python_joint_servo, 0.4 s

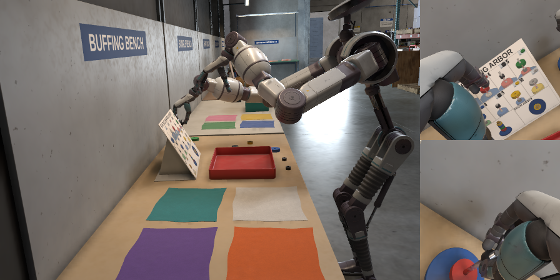R joints 81 14 -34 60 22 -72 21, 1003 -154 164, 3 -4 -100, 100 0 3, 14, tips 22 41 153, 30 76 154, 6 76 154. L joints 85 32 -39 106 42 -104 42, 776 151 376, 0 0 -100, -100 0 0, 119, tips 22 14 152, 30 -130 154, 6 -130 154. Torso joints 489. Base. Camera 614 2005 586, 10 -96 -24, -99 -9 -5
right.servo_j([1.407, 0.240, -0.597, 1.050, 0.375, -1.257, 0.367])
right.gripper.move(0.014)
right.move_thumb(0.022, 0.041, 0.153)
right.move_index(0.030, 0.076, 0.154)
right.move_middle(0.006, 0.076, 0.154)
left.servo_j([1.476, 0.558, -0.673, 1.843, 0.724, -1.821, 0.736])
left.gripper.move(0.119)
left.move_thumb(0.022, 0.014, 0.152)
left.move_index(0.030, -0.130, 0.154)
left.move_middle(0.006, -0.130, 0.154)
torso.move(0.489)
base.move(0.000, 0.000, 0.000)

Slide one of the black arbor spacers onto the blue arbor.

right.servo_j([1.397, 0.238, -0.598, 1.042, 0.371, -1.241, 0.368])
right.gripper.move(0.001)
right.move_thumb(0.022, 0.050, 0.151)
right.move_index(0.030, 0.071, 0.152)
right.move_middle(0.006, 0.071, 0.152)
